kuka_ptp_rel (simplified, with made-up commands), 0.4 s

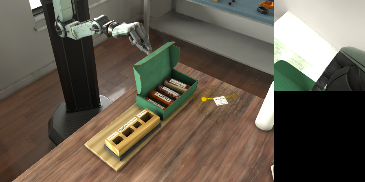R joints -31 -10 129 6 -26 -5, 527 308 225, 69 46 -55, 46 31 83, 0, tips 20 41 149, 23 59 149, 8 54 76, -14 52 67. Torso joints 717. Base. Camera 1450 14 843, -72 19 -67, 26 97 0

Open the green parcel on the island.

PTP_REL {A1 2.13, A2 11.39, A3 4.78, A4 3.45, A5 -28.93, A6 -1.55}
GRIP(10.1)
SET_thumb({thumb_x -0.1, thumb_y -11.3, thumb_z 0.0})
SET_index({index_x -2.2, index_y 14.2, index_z 0.4})
SET_middle({middle_x 0.0, middle_y -1.1, middle_z 7.0})
SET_ring({ring_x 0.0, ring_y -0.3, ring_z 5.5})
